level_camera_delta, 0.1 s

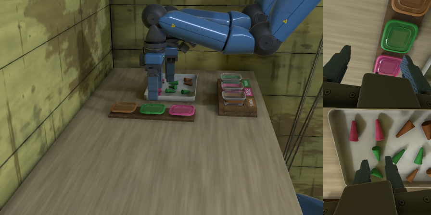R 28 455 1411, 0 100 0, -8 0 100, 30. L -21 413 1158, 0 100 0, 12 0 99, 94. Base. Camera 520, 0 38 93, 100 1 0

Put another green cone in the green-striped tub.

R501530500500498500500 B500500500
